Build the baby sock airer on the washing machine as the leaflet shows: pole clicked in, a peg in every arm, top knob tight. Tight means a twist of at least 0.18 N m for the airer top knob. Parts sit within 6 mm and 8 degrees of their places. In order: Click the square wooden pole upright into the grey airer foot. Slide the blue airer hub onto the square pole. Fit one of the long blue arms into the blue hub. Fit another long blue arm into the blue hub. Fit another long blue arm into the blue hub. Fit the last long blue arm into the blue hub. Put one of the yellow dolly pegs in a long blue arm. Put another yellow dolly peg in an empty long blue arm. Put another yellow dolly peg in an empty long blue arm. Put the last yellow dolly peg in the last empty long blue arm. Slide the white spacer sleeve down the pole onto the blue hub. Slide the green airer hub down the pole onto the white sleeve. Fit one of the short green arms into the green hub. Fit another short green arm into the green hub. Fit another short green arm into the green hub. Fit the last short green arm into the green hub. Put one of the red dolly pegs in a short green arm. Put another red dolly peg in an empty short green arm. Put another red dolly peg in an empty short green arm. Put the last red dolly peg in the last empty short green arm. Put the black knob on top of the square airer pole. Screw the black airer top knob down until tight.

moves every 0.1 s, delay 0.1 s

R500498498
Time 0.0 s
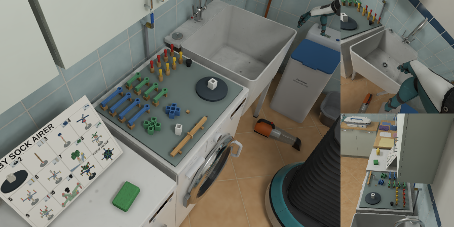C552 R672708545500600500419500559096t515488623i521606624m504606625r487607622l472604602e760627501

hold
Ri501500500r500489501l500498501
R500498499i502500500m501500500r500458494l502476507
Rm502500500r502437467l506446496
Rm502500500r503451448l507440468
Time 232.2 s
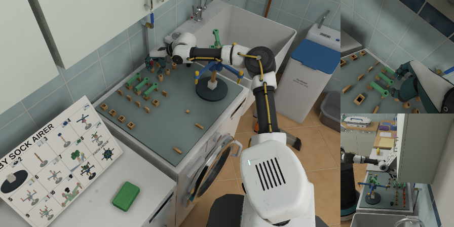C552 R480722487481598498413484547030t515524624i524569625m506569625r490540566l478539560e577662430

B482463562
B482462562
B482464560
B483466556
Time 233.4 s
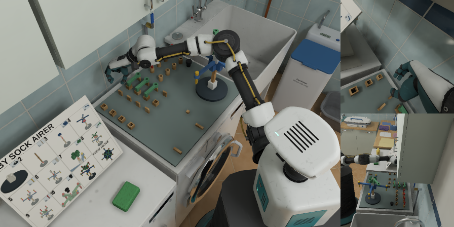C552 R442722469483598492402484513030t515524624i524569625m506569625r490540566l478539560e551661452

hold
R503499501500501500500
R505502508499504499500
R508506517498508498500
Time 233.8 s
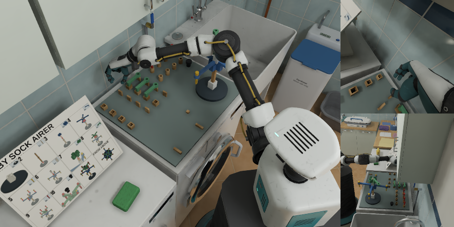C552 R442722470483598492402484514030t515524624i524569625m506569625r490540566l478539560e551662452

R511512528496513496500
R514516537495516496500
R516517540495518495500
R517517540496519496500
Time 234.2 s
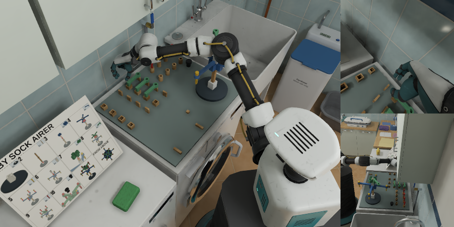C552 R446728483486598489406491533030t515524624i524569625m506569625r490540566l478539560e551665454

R517516537497519496500
R517515532497518496500
R514511523498514497500
R510507513498510498500
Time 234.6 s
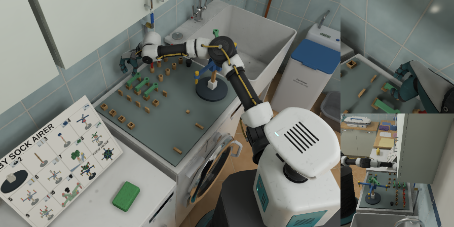C552 R452735498489598486417499556030t515524624i524569625m506569625r490540566l478539560e549670455

R506502505499505499500
hold
hold
hold
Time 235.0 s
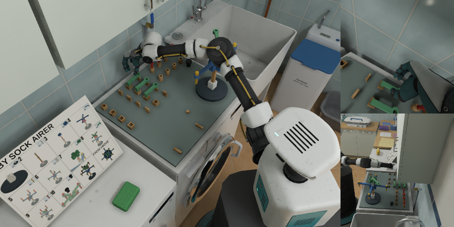C552 R453737500489598485421501561030t515524624i524569625m506569625r490540566l478539560e548671455

hold
hold
R503498496
hold
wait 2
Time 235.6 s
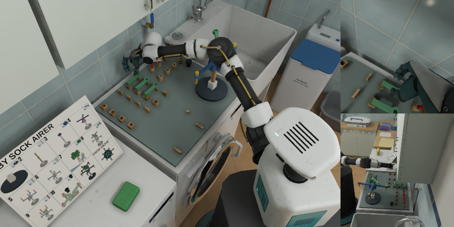C552 R453737500489598486421500561030t515524624i524569625m506569625r490540566l478539560e549671455

R502507498500501500500
R502516498
R502521497500501500500
R503520497
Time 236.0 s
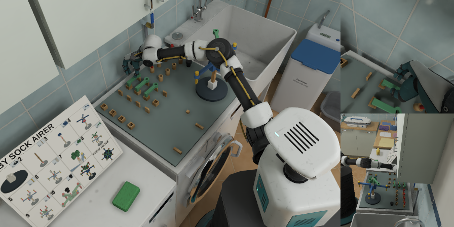C552 R453741500490598486421501562030t515524624i524569625m506569625r490540566l478539560e548672455

R503518498
R503514498
R502507498
hold
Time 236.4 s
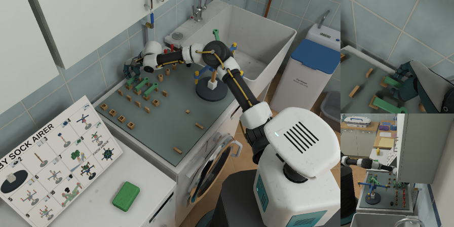C552 R453749500490598485422501562030t515524624i524569625m506569625r490540566l478539560e545674454

hold
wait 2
Rt500504500i500496500m500495500
hold
Rt500504500i500496500m500495500
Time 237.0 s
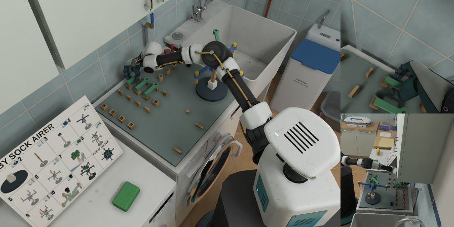C552 R453749500489598486422501562028t515525624i524568625m506568625r490540566l478539560e545674454

Rt500504500i500496500m500495500
Rt500504500i500496500m500495500
Rt500504500i500495500m500495500
Rt500504500i500495500m500495500
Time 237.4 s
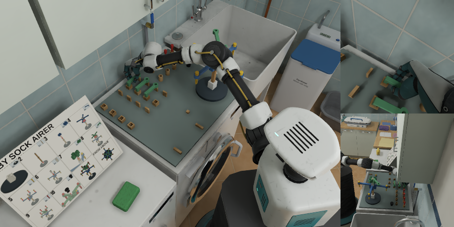C552 R453749500489598486422501562016t515531624i524563625m506561626r490540566l478539560e545674454

Rt500504500i500495500m500494500
Rt500499500i500495500m500500499
Rt500504499i499499499m500498498
Rt501509498i499498499m500496498r500500499l501500498
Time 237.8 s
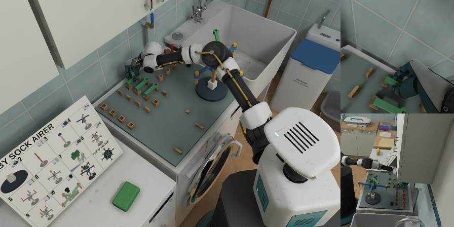C552 R453749500489598486422501562012t515531625i524558626m506558626r490540566l478539560e545674454

Rt501514496i499497498m500494498r500500497
R503497497i499495498l501501497
R503492497i499494498m499493497r500500497
R503486497r500500497l501500497
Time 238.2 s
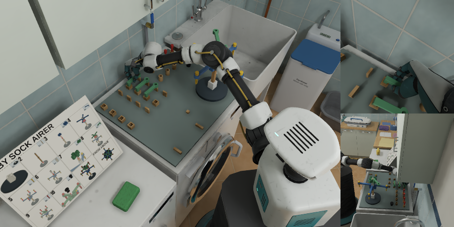C552 R453749500489598486422501562010t515534624i524559625m507558626r490540563l479539557e545674454

R503479497r500500497l500500498
R504475498500501500500r500500497l500500498
R505472501500504499500r500501497l500500498
R507471504499507498500
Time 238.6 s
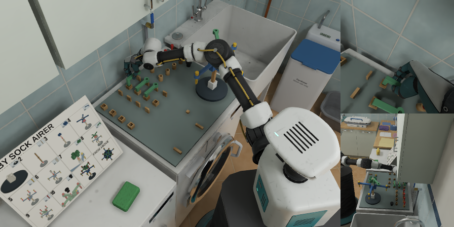C552 R453743500489598486422501562010t515534624i524558625m506558626r490540560l479540554e547673455

R509471508499510497500r500501498l500501498
R511474509498512496500
R510480508498510496500
R508485505499507497500r499501499l500501499
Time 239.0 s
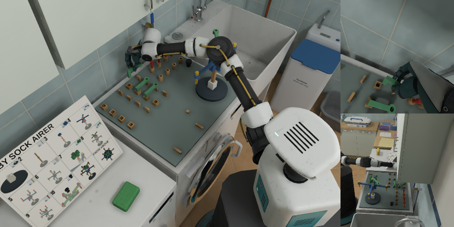C552 R455732504491598485431505572010t515534624i524558625m506558626r490541557l478540552e548669454

R506492502500504499500
R504495499
hold
hold
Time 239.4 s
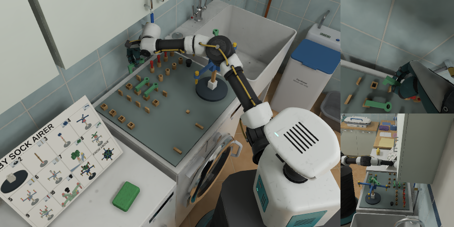C552 R457729506493599484436507577010t515534624i524558625m506558626r490542556l478541551e547667453

B501502498
B506508492
B512517482
B518526472
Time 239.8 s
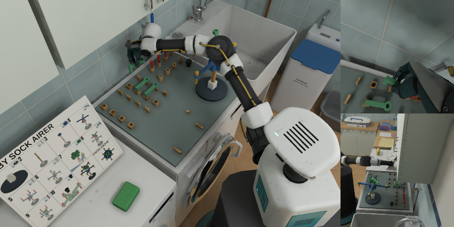C552 R458729506492598484437507577010t515534624i524558625m506558626r490542556l478541551e547667452

B524533465
B529539458
B533545451
B537549446
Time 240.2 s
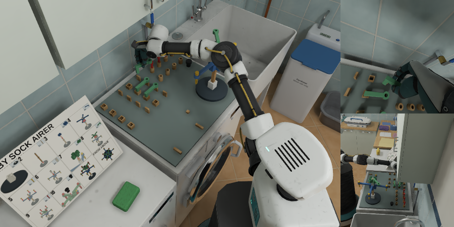C552 R467728504491599486445507583010t515534624i524558625m506558626r490542556l478541551e551667442

B539552443
B540553442
B541553441
B539551443
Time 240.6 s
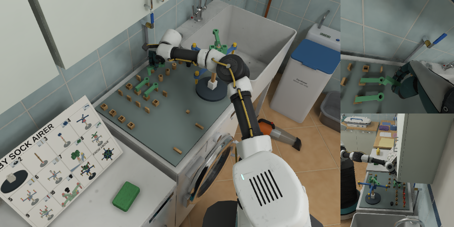C552 R483729500488599487460507591010t515534624i524558625m506558626r490542556l478541551e554667424

B536548447
B533544452
B528538458
B523532465
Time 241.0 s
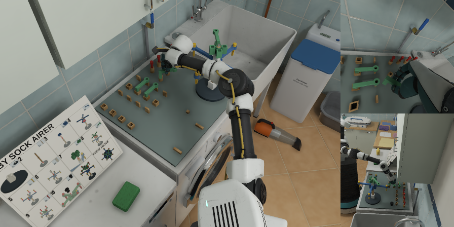C552 R496729494487599489475507597010t515534624i524558625m506558626r490542556l478541551e555667408

B517523475
B511515484
B505507492
hold
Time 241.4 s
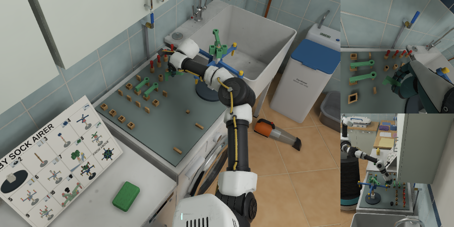C552 R503729490486599491483507598010t515534624i524558625m506558626r490542556l478541551e554668399

Rt499512496m500494498r500501499
hold
hold
R504490496500504500500
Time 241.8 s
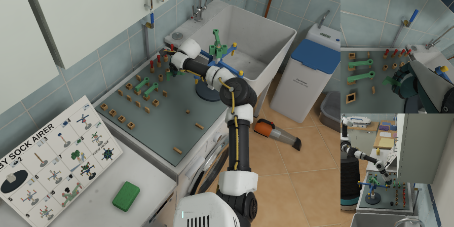C552 R504729490486598490484507598010t514534624i524558625m507558626r490543556l478541551e554667399

R509482497499509500500
R515474496498514499500
R519468495497518499500
R520465493497520499500t502511497m499492497
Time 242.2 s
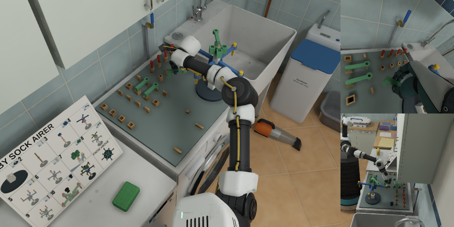C552 R506724490485598491494509599010t514534624i524558625m507559626r490543556l478541551e556666398

R521465492498520499500
R521466491499520499500
R522467489499520499500
R523468488499520499500
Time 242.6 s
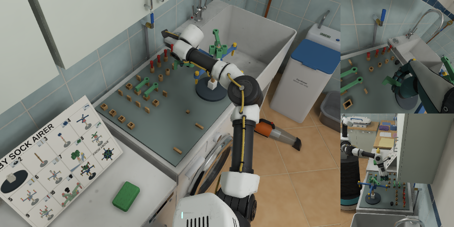C552 R514710488483598492523511597010t515533624i524558625m506558626r490543556l478541551e559662396

R524467487499520499500
R523469487499520499500
R523471487500520499500
R522473488500520499500
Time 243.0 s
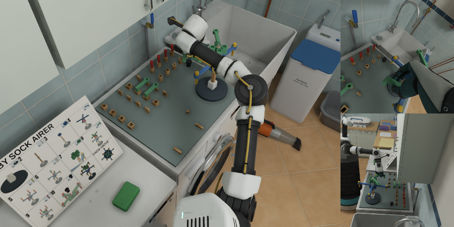C552 R523698485483598496549512586010t515533624i524558625m506558626r490543556l478541551e562659394

R522474489500520498500
R521476490501520498500
R520477491501520498500
R520478492501520498500
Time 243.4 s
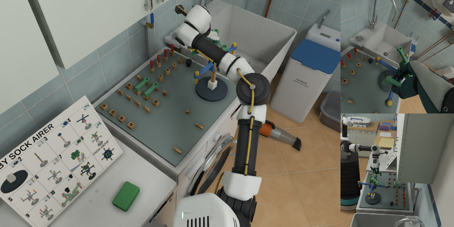C552 R532688481484599502571510569010t515533624i524558625m506558626r490543556l478541551e562655392

R519479492502520497500
R519482492502520497500
R520484492502520497500
R520487493502520497500
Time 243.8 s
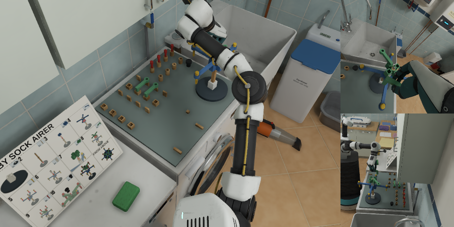C552 R540680479489599508588506547010t515533624i524558625m506558626r490543556l478541551e558651390

R520491493503520497500
R518497494503519497500
R517502495502518497500
R513505497502514497500
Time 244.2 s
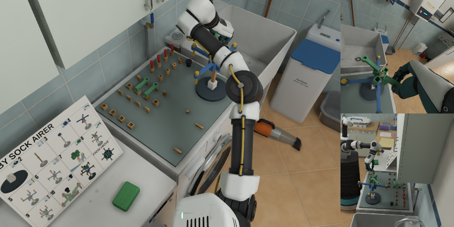C552 R548677478495599514598502521010t515533624i524558625m506557626r490543556l478541551e554651391

R508505497501510498500
R505502497501505499500
hold
hold
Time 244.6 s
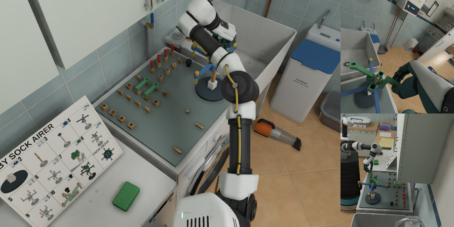C552 R551679478501599516600498506010t515533624i524558625m506557626r490543556l478541551e552653392

R500499497500500500500
hold
hold
hold
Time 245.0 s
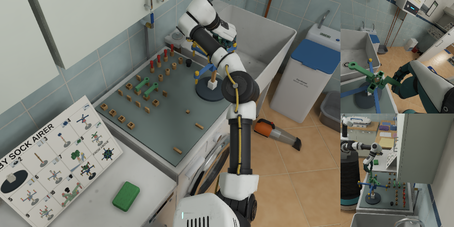C552 R552679478501599517600498506010t515533624i524558625m506557626r490543556l478541551e552653392

hold
hold
R501499498
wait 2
R501498497
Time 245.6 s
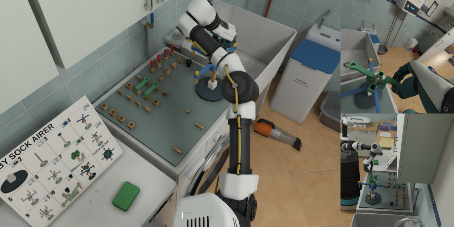C552 R552679478501599517600498506010t515533624i524558625m506557626r490543556l478541551e552653392

hold
R503500497501501502500
R505503496503502506500
R507505495505502509500
R507506494506501510500
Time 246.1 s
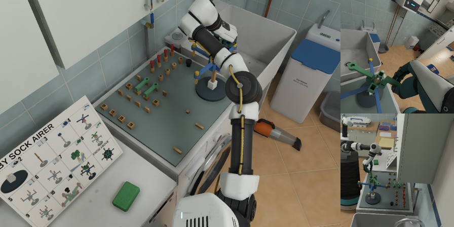C552 R552680478496598519600503504010t515533624i524558625m506557626r490543556l478541551e555653392

R505505495506500508500
R502504496t500512497i499495499
R500502497
R500501496
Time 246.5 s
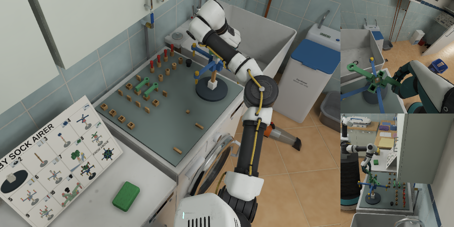C552 R554683477487596525599512504010t515533625i524558626m506558626r490543556l478541551e567658392

R501500497499500499500
R501500498496500497500
R499499500493501494500
R496498502492501491500
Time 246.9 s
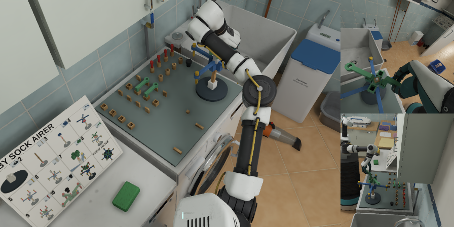C552 R554683477490597522600509504010t514533625i524558626m506558626r490543556l478541551e567658392

R493498503492500490500
R495498501
R498498499498500498500
R502498497500500500500
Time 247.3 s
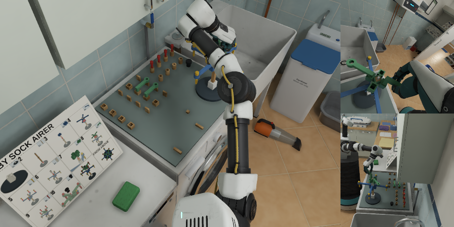C552 R552683478501599513600499503010t514533625i524558626m506558626r490543556l478541551e550655393

hold
hold
hold
R500499497
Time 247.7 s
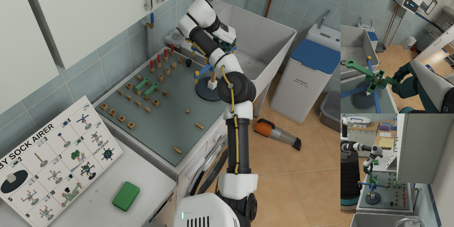C552 R552683478501599513600499503010t514533625i524558626m506558626r490543556l478541551e550655393

R500504497500501500500
R501509497
R501512497500502499500
R501510497499502499500
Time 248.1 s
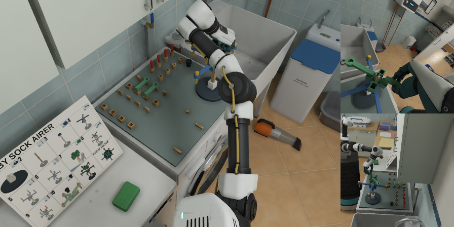C552 R552686478501599513600499502010t514533625i524558626m506558626r490543556l478541551e551656394

R500508497499503500500
R500505497500503500500
hold
hold
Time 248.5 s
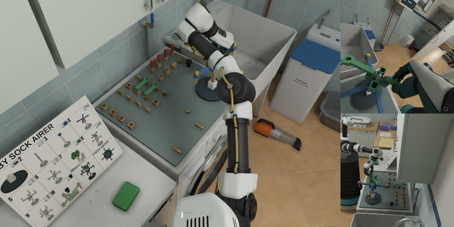C552 R552689478502599512600498498010t514533625i524558626m506558626r490543556l478541551e550657394

hold
R500498497t501509497i500497499m500494497
Rt500503499i500499499m500498499
R500497497t500499500i500501500m500501500
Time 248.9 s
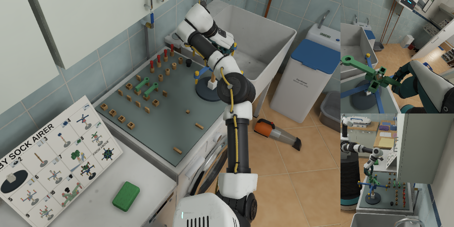C552 R552689478502599512600498498010t515533625i524558626m507558626r490543556l478541551e550657394

R501495497t500497500i500503500m500503500
R502488497t500495500i500505500m500505500
R501480497500499500500t500490500i500511500m500512499r500498504l500500503
R499479498499493498500t500494500i500509500m500509499r500499504l500499503
